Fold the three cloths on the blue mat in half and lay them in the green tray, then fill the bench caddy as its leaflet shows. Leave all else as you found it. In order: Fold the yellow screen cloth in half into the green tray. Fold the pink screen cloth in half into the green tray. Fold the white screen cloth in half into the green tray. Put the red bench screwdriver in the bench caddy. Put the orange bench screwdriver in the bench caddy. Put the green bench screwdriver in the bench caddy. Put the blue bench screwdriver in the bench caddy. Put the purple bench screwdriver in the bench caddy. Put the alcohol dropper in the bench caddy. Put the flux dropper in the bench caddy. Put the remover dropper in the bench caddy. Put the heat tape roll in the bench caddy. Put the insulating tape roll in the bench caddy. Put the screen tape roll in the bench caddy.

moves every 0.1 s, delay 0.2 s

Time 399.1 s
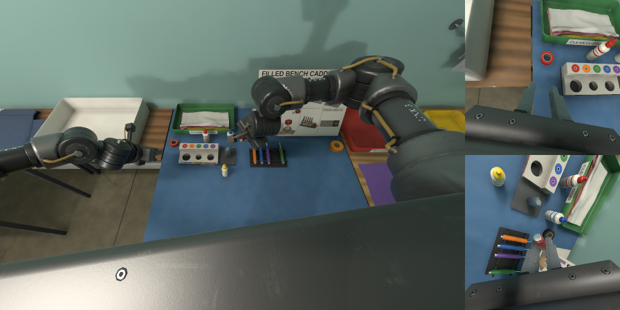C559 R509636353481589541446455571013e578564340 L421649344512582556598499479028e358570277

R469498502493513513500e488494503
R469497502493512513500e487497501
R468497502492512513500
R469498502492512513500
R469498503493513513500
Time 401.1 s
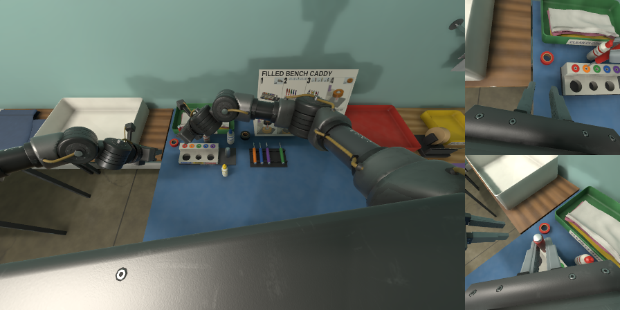C559 R446638359440572535548498588013e552587332 L421649344512582556598499479028e358570277

hold
hold
hold
R500500501
R500501502
hold
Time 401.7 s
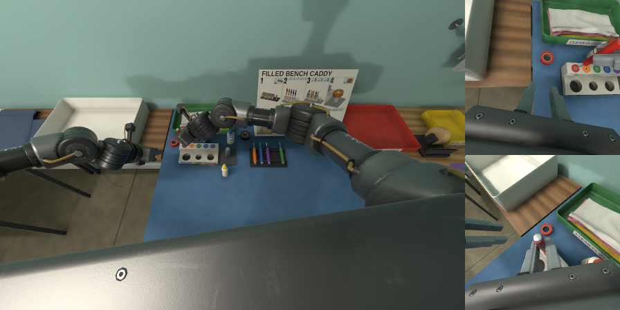C559 R444642359439571535550500587013e551590331 L421649344512582556598499479028e358570277

R500502500
R500504500
R500505500
R500505500
R500505499
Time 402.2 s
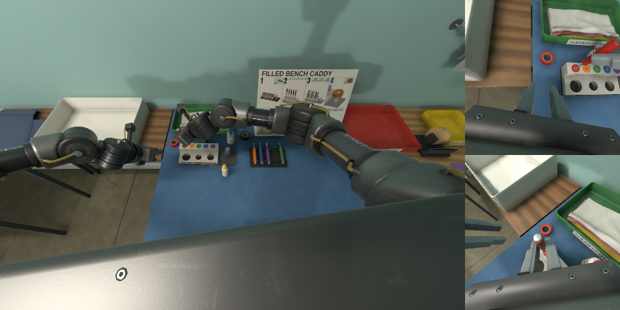C559 R444643359439571535550500587013e551590331 L421649344512582556598499479028e358570277

hold
R500502500
hold
R500500500
hold
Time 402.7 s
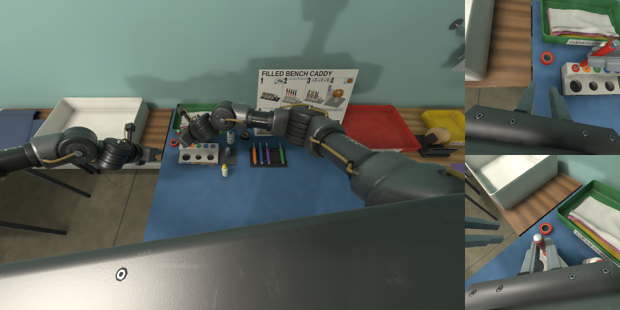C559 R444645359439571535550500587013e551591330 L421649344512582556598499479028e358570277

R500502500e500497501
R501506500
R501509500
R501512499
R500511499
R500509500
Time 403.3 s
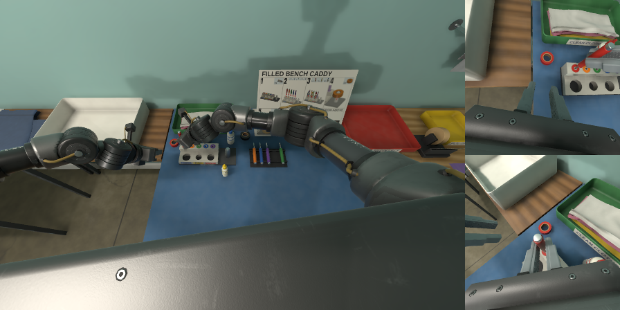C559 R444647359439571535550500587013e551592330 L421649345512582556598499479028e358570277

R500506500
R500504500
hold
R500501500
hold
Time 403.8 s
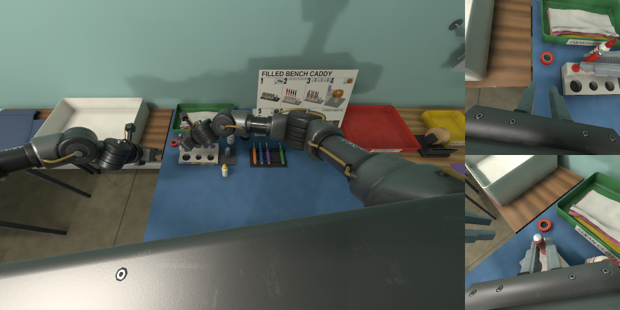C559 R444652359439571535550500587013e550594329 L421649344512582556598499479028e358570277

hold
hold
R500499500500500500510
R500499500500500500507
hold
hold
